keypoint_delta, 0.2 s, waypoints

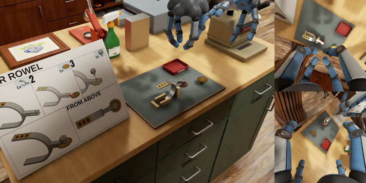R 369 444 990, -55 70 -46, -64 0 77, 195, tips 0 -110 179, 109 0 179, 0 109 179, -109 0 179. L 166 425 824, 0 100 0, -30 0 95, 30, tips 0 25 179, 25 0 178, 0 -25 179, -25 0 179. Camera 1572, 0 62 78, 100 0 0

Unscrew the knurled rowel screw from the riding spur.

R500500501499499499500501499i500500500m500500500r500500500 L524554501537500502463500498t500500500i501500500m500499500r499500500
